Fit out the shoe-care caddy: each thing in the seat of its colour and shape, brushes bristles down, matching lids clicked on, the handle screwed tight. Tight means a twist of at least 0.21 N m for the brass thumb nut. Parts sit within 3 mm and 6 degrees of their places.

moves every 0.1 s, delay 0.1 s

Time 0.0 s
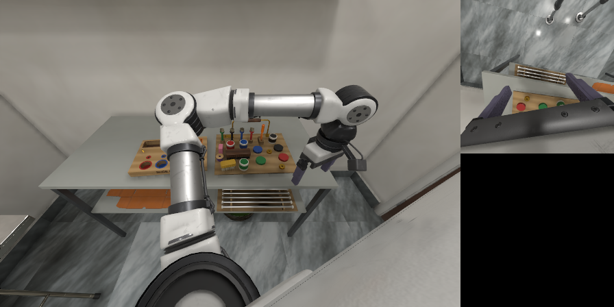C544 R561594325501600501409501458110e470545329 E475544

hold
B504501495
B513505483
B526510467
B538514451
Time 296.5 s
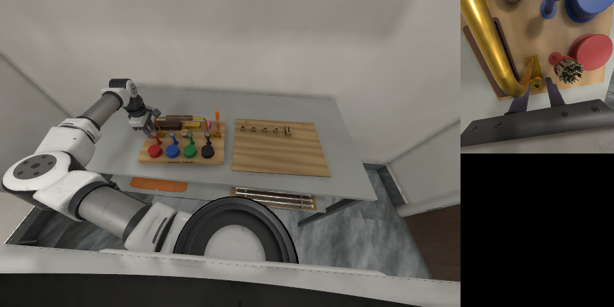C556 R406642367500600501510501401034e415573277 E504556

R501500500499449500500
R500500500500467500500
R499500500500486500500
Re496543495
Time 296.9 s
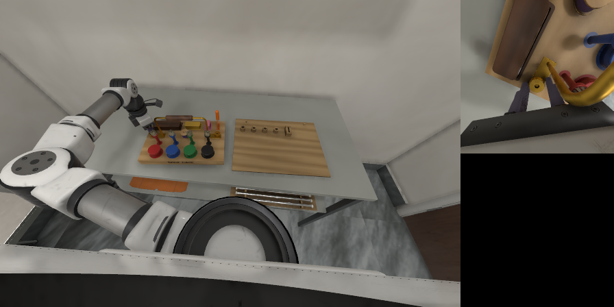C556 R406642367500600501569500428034e415571277 E504556

R500500500500500500485
hold
hold
hold
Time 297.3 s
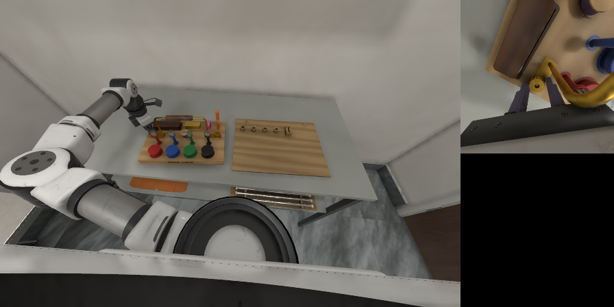C556 R406642367500600501571500429034e415571277 E504556

hold
hold
hold
R500500500500500500504
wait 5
R500500500500509500500
R500500500500517500500
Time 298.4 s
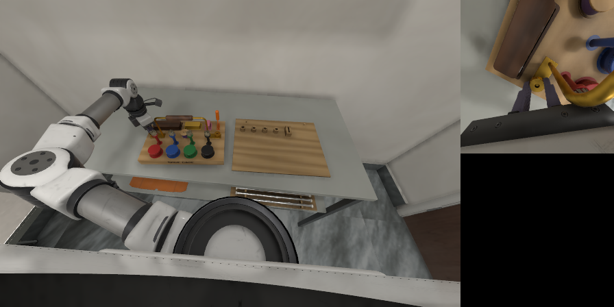C556 R406642367500600501571501429026e415571277 E504556

R500500500500522500500
R500500500500522500500
R500500500500523500500
R500500500500523500500
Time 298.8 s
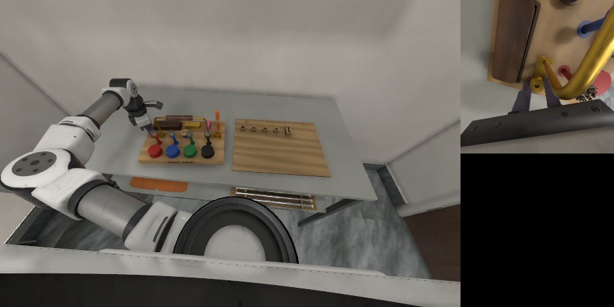C556 R406642367500600501549501413026e415572277 E504556

R500500500500522500500
R500500500501522500500
R500500500501522500500
R500500500500522500500
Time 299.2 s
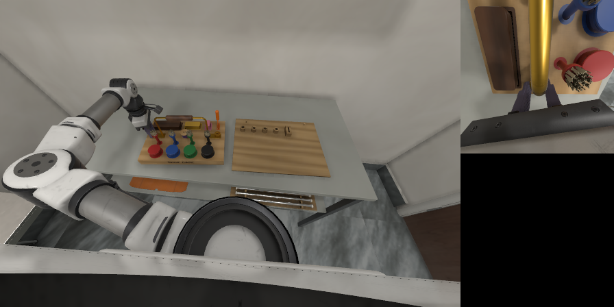C556 R406642367500600501520501402026e415573277 E504556

R500500500500522500500
R500500500501522500500
R500500500501522500500
R500500500500522500500
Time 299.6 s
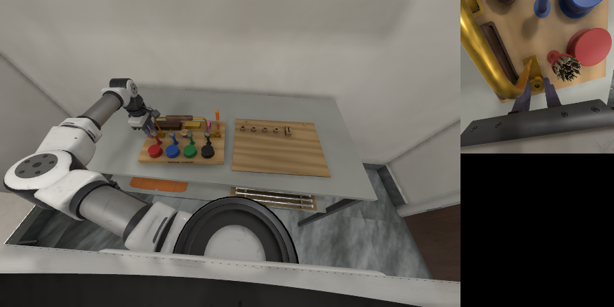C556 R406642367500600501489501401026e415573277 E504556

R500500500500522500500
R500500500501522500500
R500500499501523500500
R500500499501523500500
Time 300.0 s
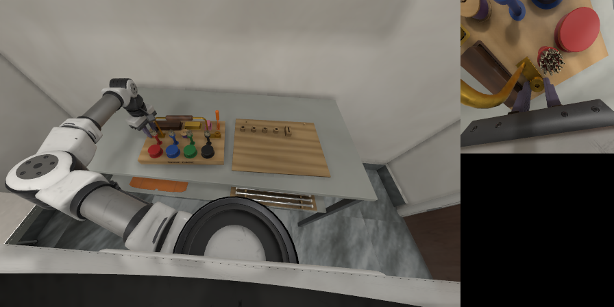C556 R406642367500600501459501409026e415574277 E504556

R500500500500522500500
R500500500500520500500
R500500500500513500500
hold
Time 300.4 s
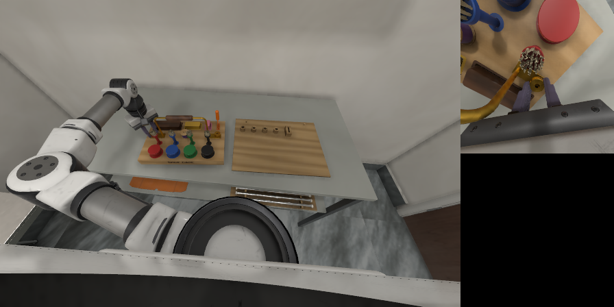C556 R406642367500600501433501426026e415574277 E504556

R500500499500501500500
hold
R500500499500500500510
R500500499500498500508
R500500499500493500500
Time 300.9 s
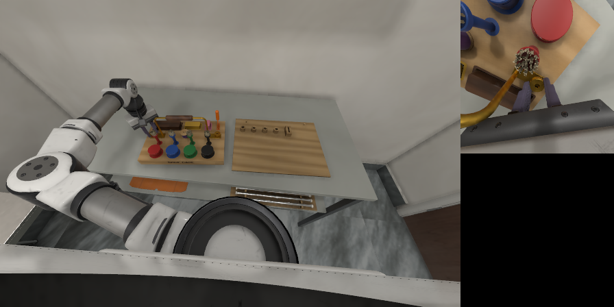C556 R406642367500600501429501429026e415574277 E504556

R500500499500475500500
R500499500500457500500
R500500501500447499500
R501500501500446499500
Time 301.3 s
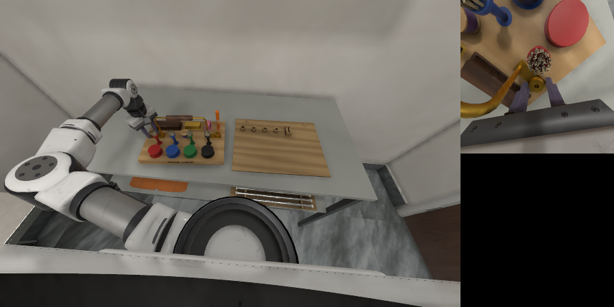C556 R406642367500600501455501411034e415574277 E504556

R500500500499445500500
R500500500499445500500
R500500500500445500500
R500500500500449500500
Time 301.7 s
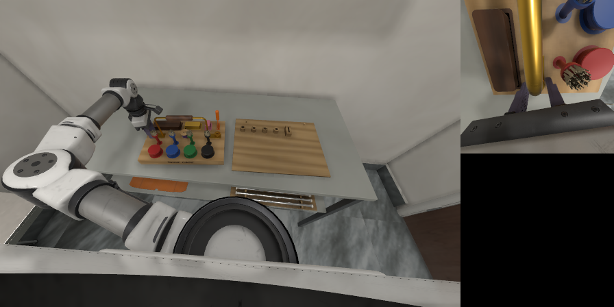C556 R406642367500600501529500404034e415572277 E504556

R500499499500467500500
R500500500500486500500
hold
R500501500500500500485
